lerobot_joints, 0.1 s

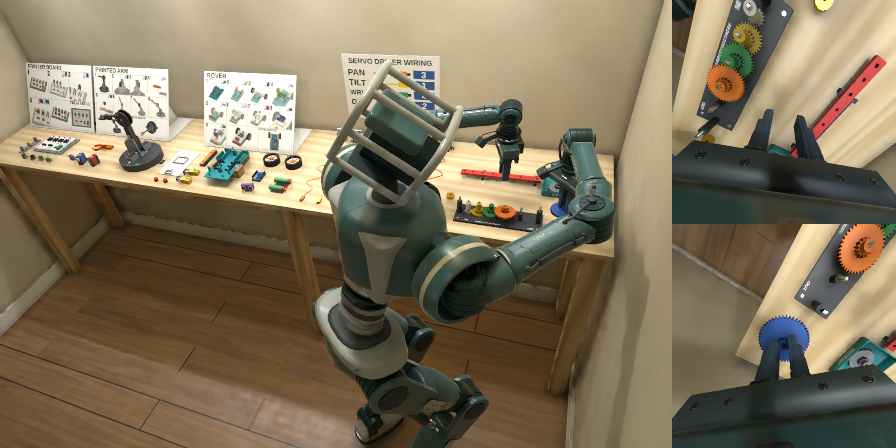R joints 95 6 -95 58 -83 89 -125, 561 -23 111, -1 -1 -100, 7 100 -1, 14. L joints 82 35 -75 80 82 -99 14, 542 199 100, -1 0 -100, 50 87 0, 30. Torso joints 324. Base. Camera -378 -743 1067, 26 71 -66, 88 -45 -14
{"right_j1.pos": 95.0, "right_j2.pos": 6.3, "right_j3.pos": -95.3, "right_j4.pos": 57.9, "right_j5.pos": -83.2, "right_j6.pos": 89.2, "right_j7.pos": -124.9, "right_grip.pos": 12, "left_j1.pos": 81.7, "left_j2.pos": 34.5, "left_j3.pos": -75.0, "left_j4.pos": 79.5, "left_j5.pos": 81.5, "left_j6.pos": -99.1, "left_j7.pos": 13.7, "left_grip.pos": 28, "t1.pos": 324.0, "forward.pos": 0.0, "left.pos": 0.0, "turn_left.pos": 0.0}

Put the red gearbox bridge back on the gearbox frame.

{"right_j1.pos": 95.0, "right_j2.pos": 1.5, "right_j3.pos": -94.9, "right_j4.pos": 58.0, "right_j5.pos": -83.0, "right_j6.pos": 89.2, "right_j7.pos": -120.1, "right_grip.pos": 7, "left_j1.pos": 82.7, "left_j2.pos": 34.5, "left_j3.pos": -75.2, "left_j4.pos": 69.7, "left_j5.pos": 80.4, "left_j6.pos": -97.9, "left_j7.pos": -3.8, "left_grip.pos": 28, "t1.pos": 324.2, "forward.pos": -0.1, "left.pos": 0.0, "turn_left.pos": 0.0}
